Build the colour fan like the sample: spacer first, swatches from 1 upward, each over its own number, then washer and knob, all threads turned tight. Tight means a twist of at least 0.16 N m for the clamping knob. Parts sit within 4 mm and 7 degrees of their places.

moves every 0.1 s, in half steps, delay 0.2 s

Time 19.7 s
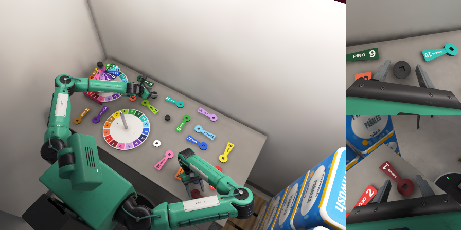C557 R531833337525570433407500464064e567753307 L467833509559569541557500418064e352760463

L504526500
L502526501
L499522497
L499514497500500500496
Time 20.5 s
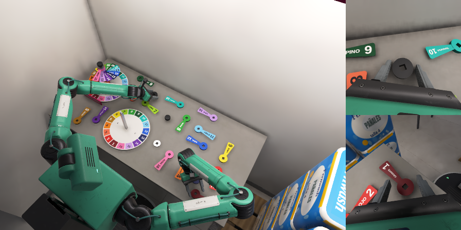C557 R531833337525570433407500464064e567753307 L468840509559569541557500418060e354764463

hold
hold
hold
L498496499500502500493
L497484496
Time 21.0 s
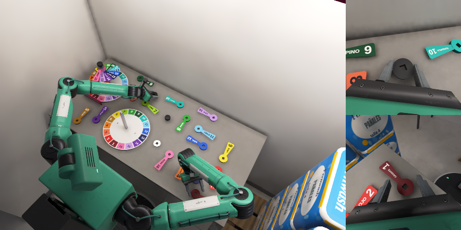C557 R531833337525570433407500464064e567753307 L468840509559569541557500418049e354764463

L496468491
Re499502502 L488444476500506500500e479462498
L477426462500516500500e465444494
L466420447500532500500
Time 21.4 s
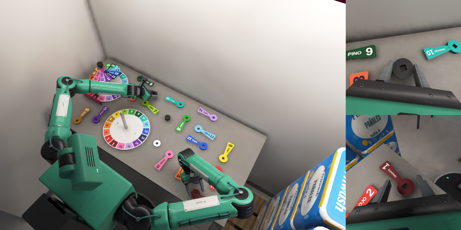C557 R531833337525570433407500464064e567753307 L468836508559570540556500417049e353763463

L461426440499544502500
L462438443497548501500
L467446445497548501500e441504484
L468450444498550499500e443534485
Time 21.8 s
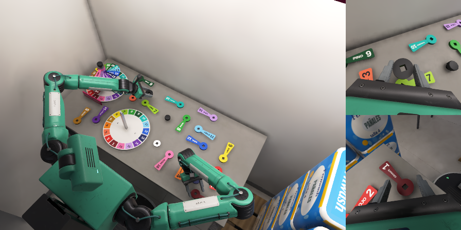C557 R531833337525570433407500464064e567753307 L460819496568570522531500405049e339748459

L462448438500556500500
L458446432500560500500
L459442430498560499500
L459444430498560499500
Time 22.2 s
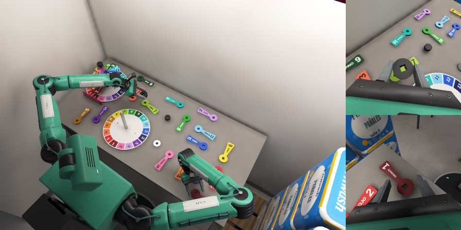C557 R531833337525570433407500464064e567753307 L453809484571570496494500400049e327754456

L459444430498560499500
L457448429498560499500
L455450428499558502500e500492500
L455452428499558502500e504490502
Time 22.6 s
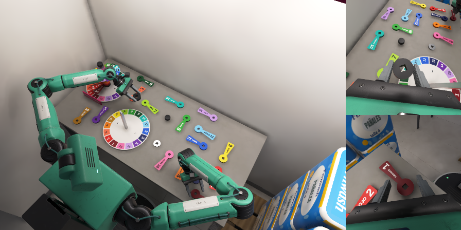C557 R531833337525570433407500464064e567753307 L444798470564569466453500412049e323755454

L454452427500558500500e507490504
L454460426497552501500e502494501
L454462426499544502500e495492497
L456472431499532502500e487496494
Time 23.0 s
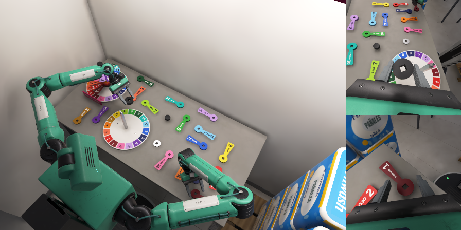C557 R531833337525569433407500464064e567752308 L435788455546569445423500436049e322753454

L461482440500520500500e479498489
L471496454500510500500e480502490
L481502470e490502493
L490504484
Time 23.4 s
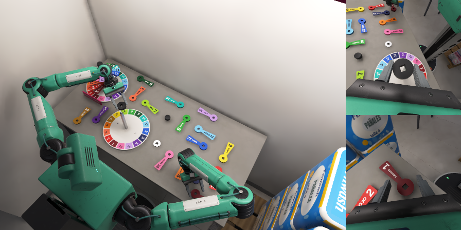C557 R531833337525570433407500464064e567752308 L427785444537570438414500449049e319753452

hold
hold
hold
R499500497
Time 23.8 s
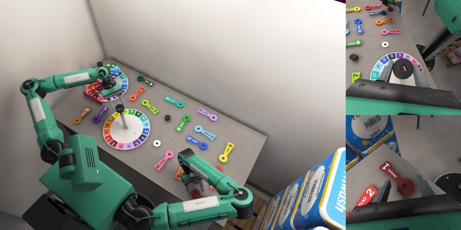C557 R531833337525570433407500464064e567753307 L426786441536570438413500450049e317753450

hold
R499502497 L500500496
R499512497 L501504494
R498524499 L503508490498500499500
R500532500501498498500 L504510488
R500534500 L503512490
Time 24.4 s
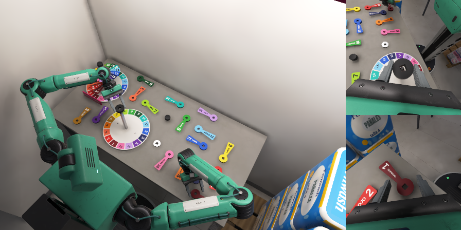C557 R530835337525569433407500464064e567754308 L426786441536569438413500450049e317753451

R499526497 L501514494
R499518497500500500496 L500518496
L499520497
R500502500500500500480 L499522497
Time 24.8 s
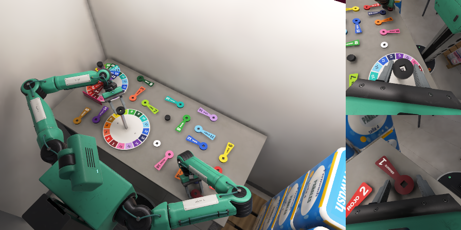C557 R530841337526569433407500464064e567757310 L427789440536569437413500450049e317754451

L499526497
L499538497
L499562497
R499500497500500500493 L499580497e508520506
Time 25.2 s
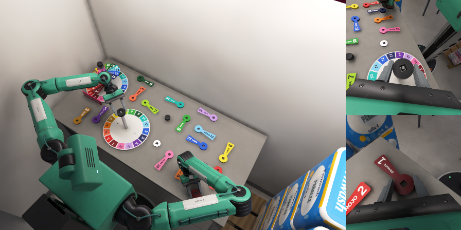C557 R530842337526569433407500464049e567758310 L427795440536569437413500450049e317756451

L500594496e512520508
R499496497500500500504 L500600496
R496484500 L498602495
R487468509 L498596495
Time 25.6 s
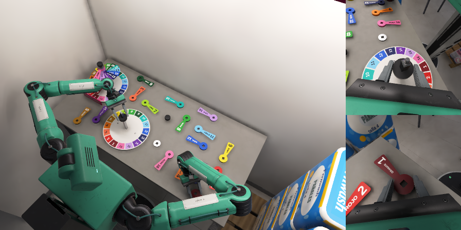C557 R530842337527569433407500464049e567757310 L427812440536569437413500450049e318761452

R468450529500504500500 L498584495
R449436548500508500500 L498572495499502502500
R431434566500516500500e473450585 L498552495e520514510
R423436573500524500500e464444594 L498532495
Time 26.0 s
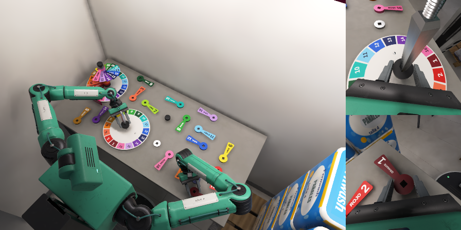C557 R527836340526569433407500464049e566755313 L427829440537569438414500449048e320766452

R418442575500532500500e466460581 L498512495
R418448573502538501500e469482567 L498502495500500500515
R421454572501540503500e470488559
R423454573501542503500e471490553
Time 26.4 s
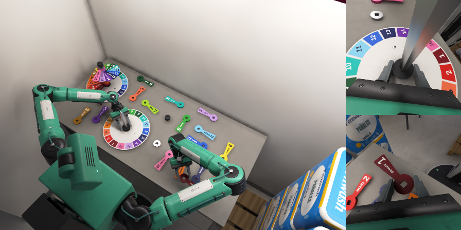C557 R512823355515569429402501479049e560746330 L427837440536569437413500450048e322768453

R422456575500544500500e469492554
R419456576500544500500e468492551 L499496497
R419458576502544501500e467490548 L495488506
R420458574502544501500e470490541 L487474522
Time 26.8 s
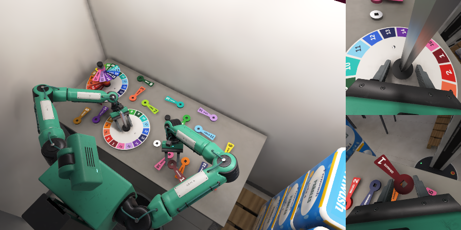C557 R494812373491569428401501513049e552742344 L427837439536569437413500450063e322768453

R420460574502544501500e468492542 L478452545502494501500
R419462576500544500500e466492541 L470436559501486503500
R421462577502544501500e467494539 L468428569503472504500
R421462577502544501500e466490537 L472426569507460504500
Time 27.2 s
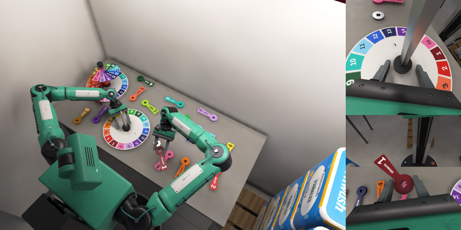C557 R477804390470569435410501543049e545740353 L423831446538569438415500447063e317765451

R419462576502546501500e468492533 L475426568508450506500
R418462578502546501500e465492534 L477428564508446506500
R421464577502544501500e463488533 L479432563505446507500
R420466579502544501500e458486535 L479432563505446507500
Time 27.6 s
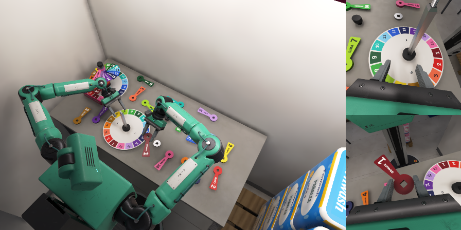C557 R460796406451569447428501569049e537737360 L417816461551573455434499424063e306760443

R418468582502542501500e452488538 L479430563504444509500
R418470582502536501500e444488541 L479430563504444509500
R420474579502528501500 L479430563504444509500
R427480573502520501500 L478430565503444508500
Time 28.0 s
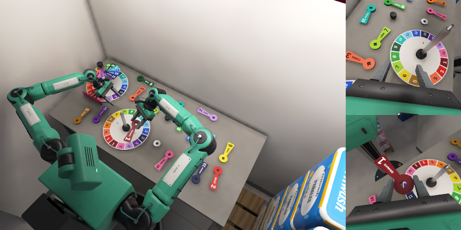C557 R445790421439569462448501586049e530734366 L413804473560577476464499407063e300758439

R439490559502512501500 L479430563500444509500
R453496548502508501500 L479430563500444509500
R471502530 L479432559500452509500
R484504514e472502515 L479434555499462506500
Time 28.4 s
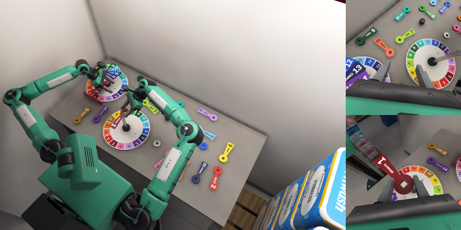C557 R429786437433569472462501592049e517734375 L408790487559581502504499400063e298756437

R494504504e485500508 L482442549500476504500
R498500499e491500504 L485452539501486503500
Re496506504 L490468529
L495480515500496500500
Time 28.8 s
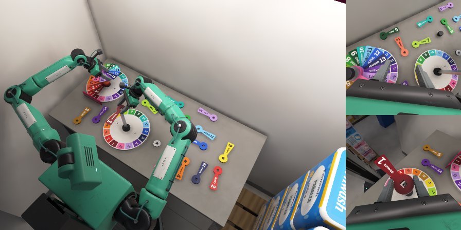C557 R425786442433569473463500593049e512734378 L404776501552584517532499405063e301752440

L497488505
hold
hold
hold
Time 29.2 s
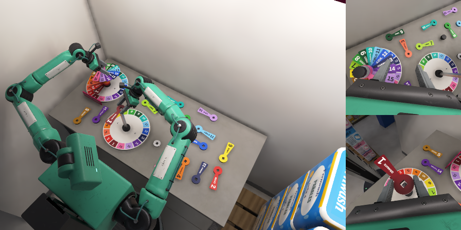C557 R424786442433569473463500593049e512735378 L402772504551584518535499406063e302751440

hold
L502498496
R502498496 L503498495
hold
R503498495
hold
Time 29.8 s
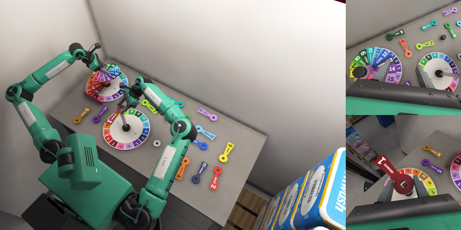C557 R425786442433569473463500593049e512735378 L403772504551584518534499406063e302751440

R502496496
R499498497
R497504496
R495512493
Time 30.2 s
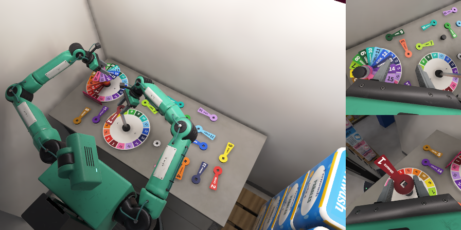C557 R425786441433569473463500593049e512735378 L403772504551584518534499406063e302751440

R493516492499500502500
R495516493
R498518495
R500518496
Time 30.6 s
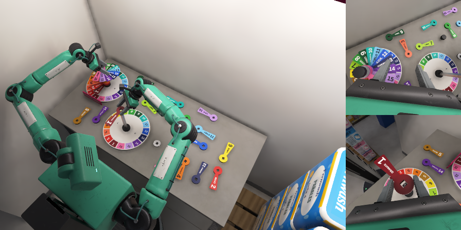C557 R423790441432568473463501593049e512737378 L403772504551584518534499406063e302751440

R500518496
R500518496
R499524497
R501532498
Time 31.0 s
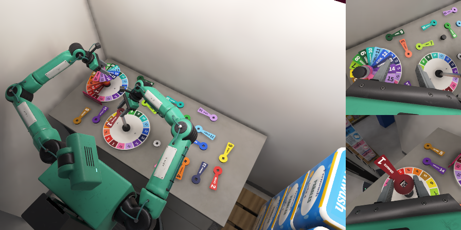C557 R423794440432568473463501593049e513739379 L403772504551584518534499406063e302751440

R502554496
R503572495e492538512
R503586495
R502592496
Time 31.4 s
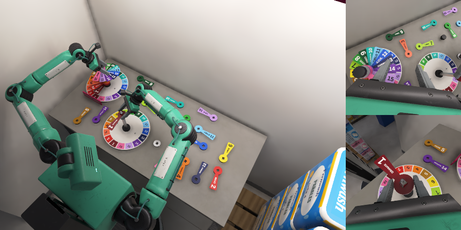C557 R423804441432568473463500593049e513745380 L403773504551584518534499406063e302751440

R503594495499500497500
R503590495
R503580495e487548507
R503566495e485542508
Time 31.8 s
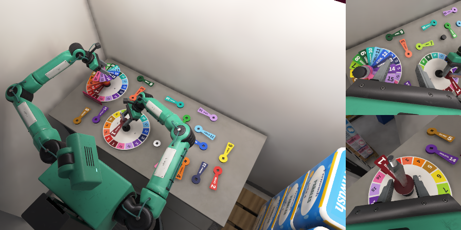C557 R423824440432568473463501593049e511757382 L403772504551584518534499406063e302751440

R503546495e485530508
R503530495
hold
R503504495500500500515
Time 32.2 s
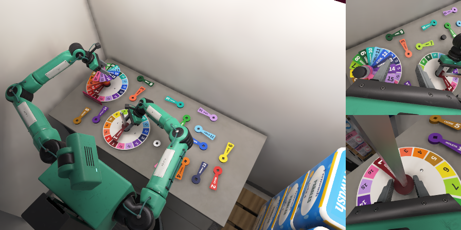C557 R423834440432569473463501593049e510762383 L403772504551584518534499406063e302751440

hold
hold
hold
R503494499
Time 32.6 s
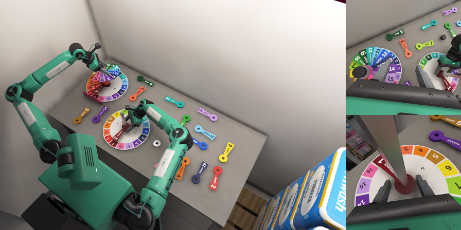C557 R423835440432568473463501593064e510763383 L403772504551584518534499406063e302751440

R513486502
R530478504
R557468497
R586464485
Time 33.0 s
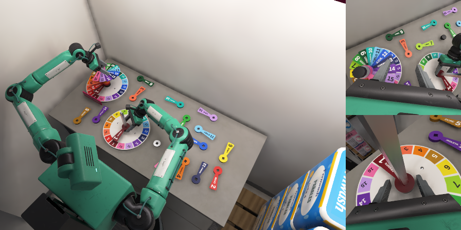C557 R425834441432569473463501593064e510763382 L403772504551584518534499406063e302751440

R606470466e573474458
R616478451e583476446
R619484441500498500500e581480442
R621488438500496500500e577486436 Le504494504
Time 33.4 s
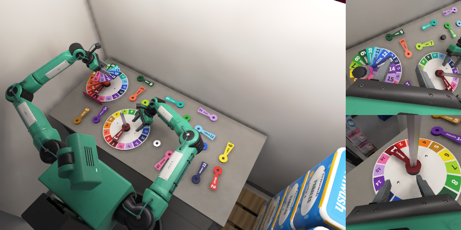C557 R446828435432569473464501593064e526757373 L403773504551584518534499406063e302751440

R617492436498494499500e571490435
R618492434498492499500e565490434
R617496431500492500500e560496434
R616496433500492500500e555492431
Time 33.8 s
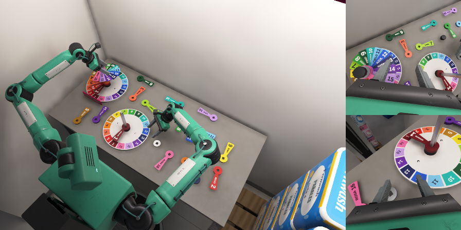C557 R471826423434569471460501592064e542753358 L403772504551584518534499406063e302751440

R617498431500492500500e549498433
R615498430500490500500e544500435
R617498431500490500500e539498437
R615500430501492498500e533494438
